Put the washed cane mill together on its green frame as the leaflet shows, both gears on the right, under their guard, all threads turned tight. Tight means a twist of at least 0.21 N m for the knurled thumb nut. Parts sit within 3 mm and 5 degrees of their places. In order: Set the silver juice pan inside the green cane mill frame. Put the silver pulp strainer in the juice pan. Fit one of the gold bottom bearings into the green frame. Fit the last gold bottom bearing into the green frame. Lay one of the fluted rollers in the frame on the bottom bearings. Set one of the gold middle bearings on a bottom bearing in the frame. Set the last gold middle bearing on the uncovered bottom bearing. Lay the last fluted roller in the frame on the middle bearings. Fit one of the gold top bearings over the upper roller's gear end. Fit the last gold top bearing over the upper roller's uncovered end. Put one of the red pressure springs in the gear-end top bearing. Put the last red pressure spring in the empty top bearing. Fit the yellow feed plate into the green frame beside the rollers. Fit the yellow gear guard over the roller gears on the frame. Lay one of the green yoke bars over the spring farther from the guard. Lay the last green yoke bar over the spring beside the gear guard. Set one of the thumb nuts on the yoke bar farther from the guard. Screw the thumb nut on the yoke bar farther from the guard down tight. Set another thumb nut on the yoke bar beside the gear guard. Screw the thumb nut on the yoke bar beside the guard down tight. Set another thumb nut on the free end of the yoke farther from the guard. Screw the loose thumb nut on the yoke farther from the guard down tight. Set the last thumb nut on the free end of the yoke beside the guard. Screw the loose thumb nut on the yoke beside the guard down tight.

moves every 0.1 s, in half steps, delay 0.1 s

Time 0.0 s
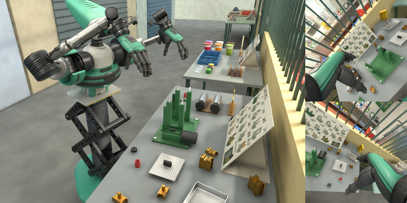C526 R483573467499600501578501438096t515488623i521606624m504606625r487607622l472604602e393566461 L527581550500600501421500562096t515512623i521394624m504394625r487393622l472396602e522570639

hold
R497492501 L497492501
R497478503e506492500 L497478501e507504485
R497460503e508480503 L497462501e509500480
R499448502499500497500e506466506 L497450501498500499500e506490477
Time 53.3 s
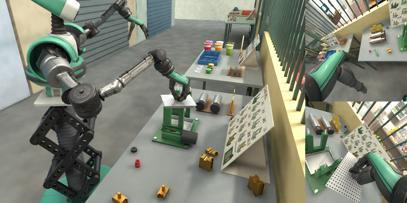C526 R528609484499600499599501511007t515535624i521558625m504557626r488552622l472554609e442587425 L474571622499600500402499478096t515512623i521394624m504394625r487393622l472396602e392565661

R522484611498548499500m501494497
R518500609498544499500
R515512606500538500500m501493497
R511516588500530500500
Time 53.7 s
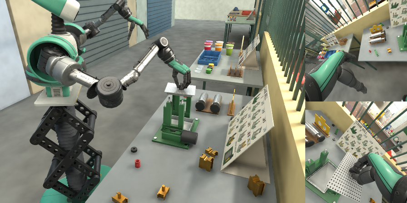C526 R533607507499600499597501477007t515536623i521557625m504558626r488552622l472554609e458589448 L474571623499600500402499478096t515512623i521394624m504394625r487393622l472396602e392565661

R504514563498522499500t501517494
R501510536500512500500
R501504515501504498500
R501500503501502498500m500492496
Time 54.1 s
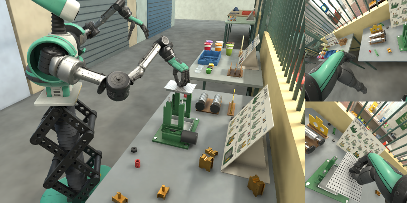C526 R534610519499600499593501464007t515536623i521557625m504558626r488552622l472554609e464589463 L474571623499600500402499478096t515512623i521394624m504394625r487393622l472396602e392565661

R499500502
hold
hold
hold
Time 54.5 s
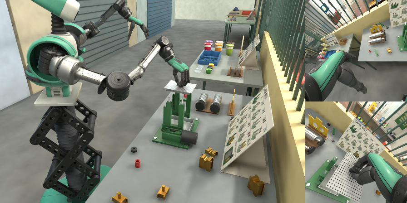C526 R534610520499600499593500463007t515536624i521557625m504557625r488552622l472554609e464589463 L474571623499600500402499478096t515512623i521394624m504394625r487393622l472396602e392565661

hold
R498516499499498497500e498502493
R497538501497496495500e493512489
R497560501497496497500e489524490
R498572499499498497500e486530491
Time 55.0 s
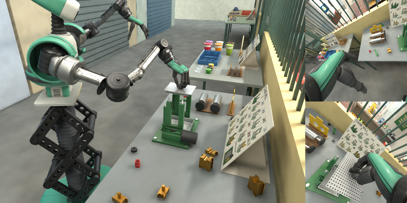C526 R534615520502600498594498465007t515536624i521557625m504557625r488552622l472554609e463592462 L474571623499600500402499478096t515512623i521394624m504394625r487393622l472396602e392565661

R498580499e485532493
R500582500e487530496
R500584500
R500582500
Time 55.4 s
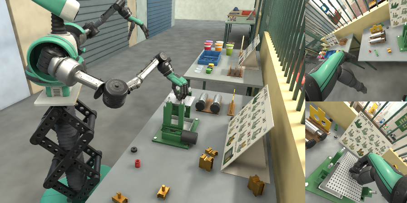C526 R534633520502600497594497465007t515536624i521557625m504557625r488552622l472554609e460598461 L474571623499600500402499478096t515512623i521394624m504394625r487393622l472396602e392565661

R499578502
R497572501
R498558499
R501546498
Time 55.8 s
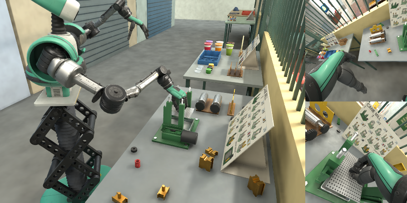C526 R534649520502600497594497465007t515536624i521557625m504557625r488552622l472554609e457604462 L474571623499600500402499478096t515512623i521394624m504394625r487393622l472396602e392565661

R500536500
R498530499t500516494
R500516500
R500506500
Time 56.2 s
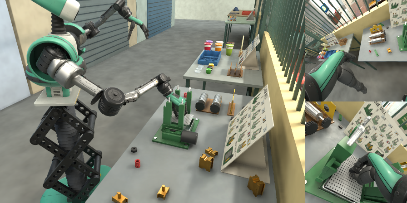C526 R534656520502600498594497465007t515536624i521557625m504557625r488552622l472554609e456606462 L474571623499600500402499478096t515512623i521394624m504394625r487393622l472396602e392565661

hold
hold
hold
R500502500498500499500
R500506500
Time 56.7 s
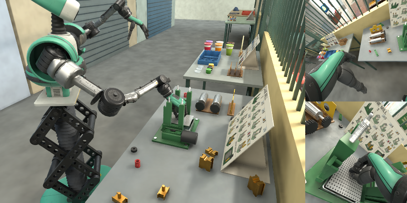C526 R534657520502600497594497465007t515536623i521557625m504557625r488552622l472554609e456607463 L474571623499600500402499478096t515512623i521394624m504394625r487393622l472396602e392565661

R499508502
R500510500
R498510499
R498510499e501498498
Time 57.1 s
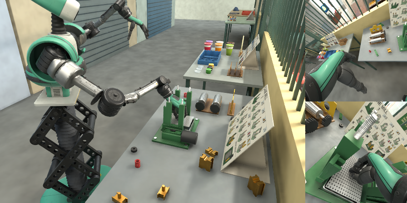C526 R534660520502600497594497465007t515536623i521557625m504557625r488552622l472554609e455607463 L474571623499600500402499478096t515512623i521394624m504394625r487393622l472396602e392565661

R500510500501500498500
R501510498
R500510500
R500510500
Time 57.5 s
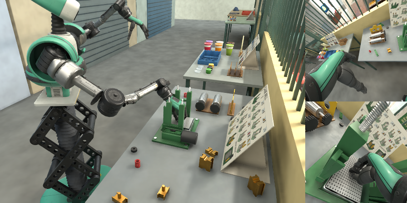C526 R534662520503600497594496465007t515536623i521557625m504557625r488552622l472554609e455607463 L474571623499600500402499478096t515512623i521394624m504394625r487393622l472396602e392565661

R500510500
R498510499
R500510500
R500510500
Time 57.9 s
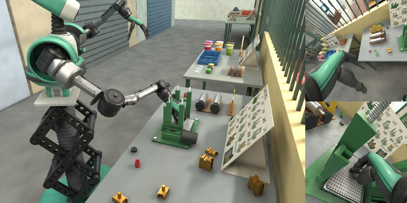C526 R534664520503600497594496465007t515536623i521557625m504557625r488552622l472554609e455608464 L474571623499600500402499478096t515512623i521394624m504394625r487393622l472396602e392565661

R500506500
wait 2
R500502500t501511497i499493498m500494498
R500500500t500502499i500498499m500499499
Rt500499500i500501500m500501500r500501500l500501500
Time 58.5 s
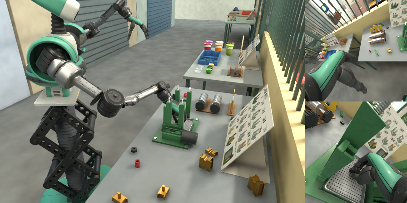C526 R534666520503600497594496465008t515535624i521558625m504558626r488552622l472554609e455609464 L474571623499600500402499478096t515512623i521394624m504394625r487393622l472396602e392565661

Rt500499500i500502500m500502500r500502500l500502500
Rt500498500i500502500m500502500r500503500l500503500
Rt500498500i500503500m500503500r500503500l500503500
Rt500495500i500505500m500506500r500508500l500507500
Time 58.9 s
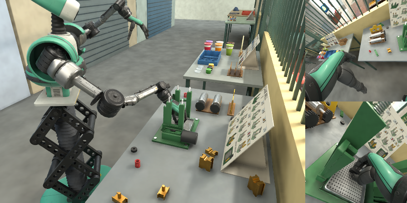C526 R534666520503600497594496465012t514533624i521560625m504560625r488554622l472556609e455609464 L474571623499600500402499478096t515512623i521394624m504394625r487393622l472396602e392565661

Rt500494500r500510500l500509500
Rt501494501i500503500l500508500
Rt501495501r500505500l500506500
Rt501496501
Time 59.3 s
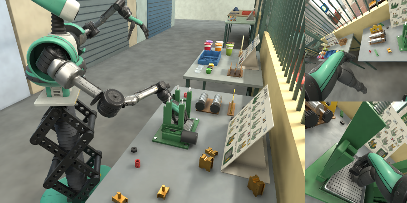C526 R534666520503600497594496465022t515528624i521565625m504565626r488565622l472566609e455608464 L474571623499600500402499478096t515512623i521394624m504394625r487393622l472396602e392565661

hold
hold
R498482499
R498462499
R500444500t500502500
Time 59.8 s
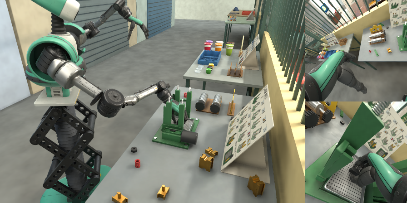C526 R534665520503600497594496465025t515526624i521565625m504565626r488566622l472568609e455608464 L474571623499600500402499478096t515512623i521394624m504394625r487393622l472396602e392565661

R500436500
R499432502t500503500e513474492
R499432502
R500432500
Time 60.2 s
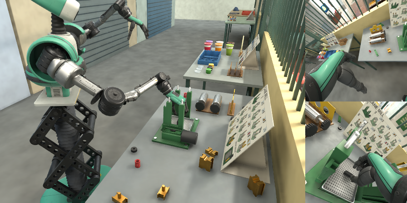C526 R534650520504600497594496465022t516528625i521565625m504565626r488566622l472568609e457603461 L474571623499600500402499478096t515512623i521394624m504394625r487393622l472396602e392565661

R500432500
R500430500
R500432500
R500432500
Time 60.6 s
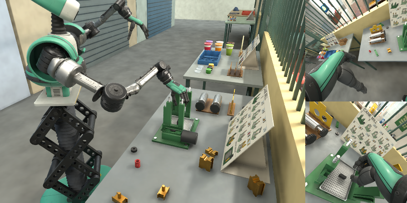C526 R534637520503600497594496465022t516528625i521565625m504565626r488566622l472568609e459600461 L474571623499600500402499478096t515512623i521394624m504394625r487393622l472396602e392565661

R499434502
R499446502e512474502
R500464500
R501480498
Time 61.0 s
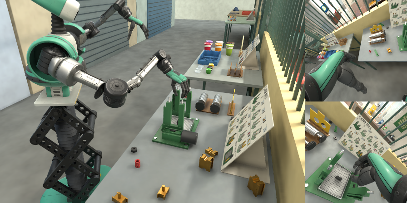C526 R534623520503600497594496465022t516528625i521565625m504565626r488566622l472568609e462594461 L474571623499600500402499478096t515512623i521394624m504394625r487393622l472396602e392565661

hold
R500498500
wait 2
B501501499
B506501496
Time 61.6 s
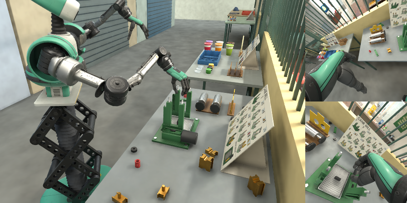C526 R534621520503600497594496465022t516528625i521565625m504565626r488566622l472568609e462593461 L474571623499600500402499478096t515512623i521394624m504394625r487393622l472396602e392565661

B512502492
R504502501 B518503488
B523504484
B529505481
